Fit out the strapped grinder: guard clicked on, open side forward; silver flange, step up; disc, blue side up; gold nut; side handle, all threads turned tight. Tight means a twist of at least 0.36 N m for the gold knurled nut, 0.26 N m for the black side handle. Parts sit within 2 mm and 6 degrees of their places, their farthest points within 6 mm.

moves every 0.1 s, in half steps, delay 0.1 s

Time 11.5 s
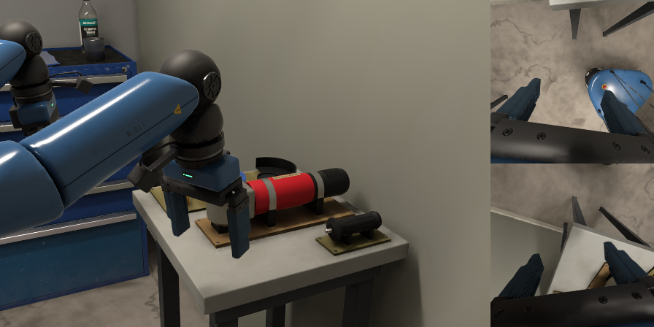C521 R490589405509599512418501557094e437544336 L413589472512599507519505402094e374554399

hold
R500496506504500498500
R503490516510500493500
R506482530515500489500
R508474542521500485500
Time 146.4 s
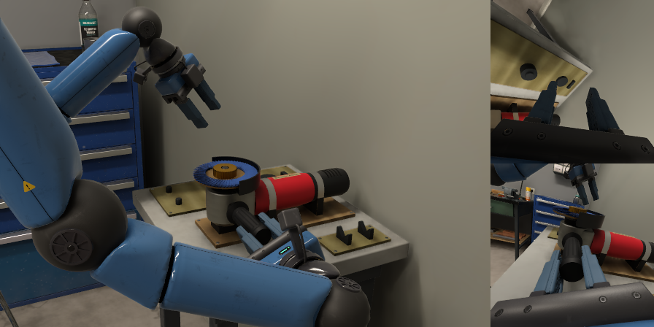C521 R505596429456500590586470542031e458564369 L484575512552582524544450575046e391570470

R500500500459500588500
R500500500467500568500
R500500500480500543500
R500500500486500533500
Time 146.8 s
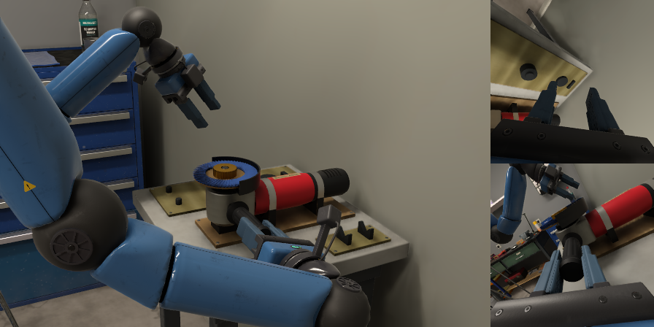C521 R506596429456500590583538540031e458564369 L484575512552582524544450575046e391570470

R500500500486500531500
R500500500486500531500
R500500500484500535500
R500500500473500557500
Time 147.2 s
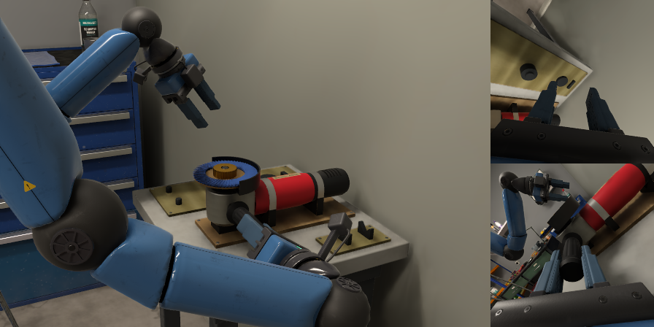C521 R506596429456500590571561535031e458564369 L484575512552582524544450575046e391570470

R500498500462500580500
R500498500457500590500
R500498500459500588500
R500498500468500570500
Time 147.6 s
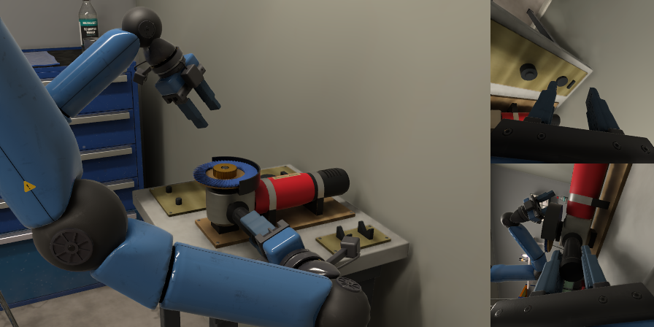C521 R506596430456500590526596513031e458564369 L484575512552582524544450575046e391570470

R500498500478500547510
R500498500489500523508
hold
hold
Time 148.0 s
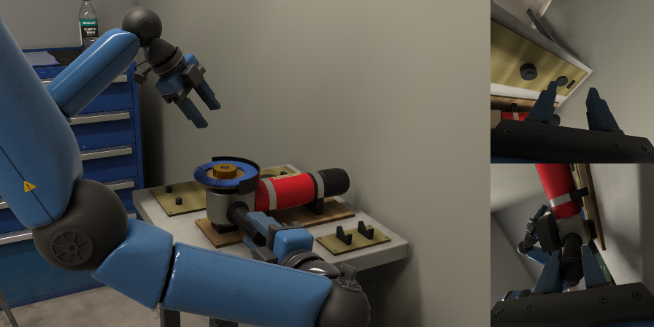C521 R506596430456500590489599495032e458564369 L484575512552582524544450575046e391570470

R498500500502500496500
R498500500511500477500
R498500500522500455500
R500500500533500432500
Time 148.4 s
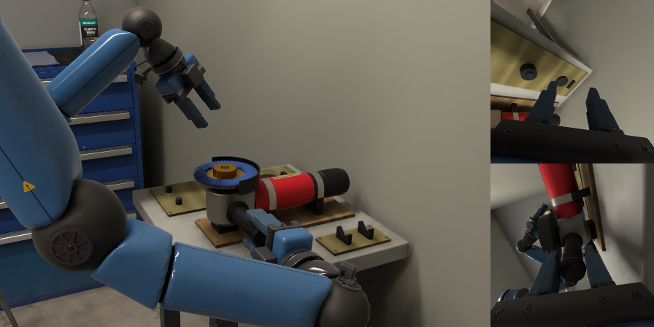C521 R505596430456500590496600498039e458564369 L484575512552582524544450575046e391570470

R500500500540500416500
R500500500543500408500
R500500500545500406500
R500498500543500408500
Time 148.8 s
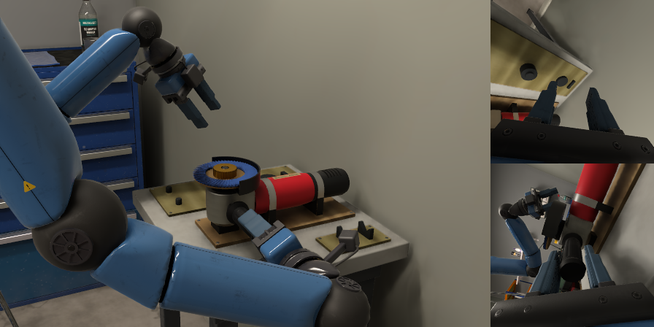C521 R506596430456500590553581526039e458564369 L484575512552582524544450575046e391570470

R500498500543500408500
R498500500543500408500
R498500500543500408500
R500500500543500408500
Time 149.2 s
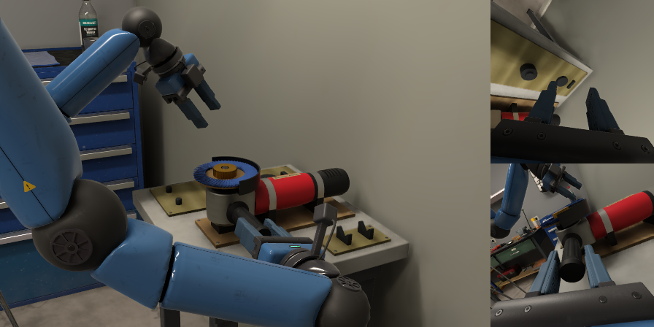C521 R505596430456500590589516543039e458564369 L484575512552582524544450575046e391570470

R500500500543500408500
R500500500543500408500
R500500498543498408500
R500498498543498408500
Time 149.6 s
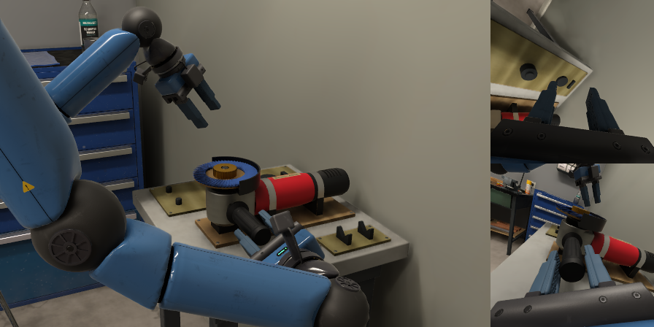C521 R505596430457500590573441535039e458564369 L484575512552582524544450575046e391570470

R500498500545500408500
R500500500545500408500
R500500500543500408500
R500500500543500408500
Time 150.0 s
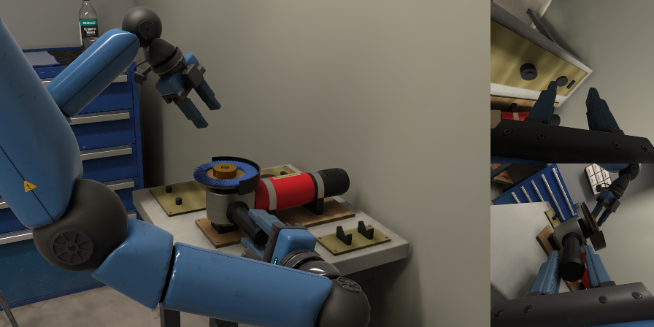C521 R506596429456500590514401506039e459564369 L484575512552582524544450575046e391570470

R498500500543500408500
R498498500543500408500
R500498500543500408500
R500500500543500408500
